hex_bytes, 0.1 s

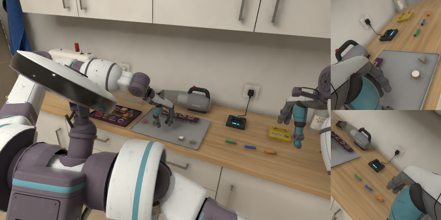R 437 389 596, 0 100 0, 16 0 99, 119, tips 21 -14 152, 30 130 154, 6 130 155. L 8 561 897, 0 100 1, -85 1 -52, 31, tips 21 -32 153, 34 -83 154, 9 -84 154. Base. Camera 623, 1 48 88, 100 -3 0

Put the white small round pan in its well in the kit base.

8008008008008008000008008008008008008008008008008F876E8037F77F88B9BE7800800800800800800800800800800800800
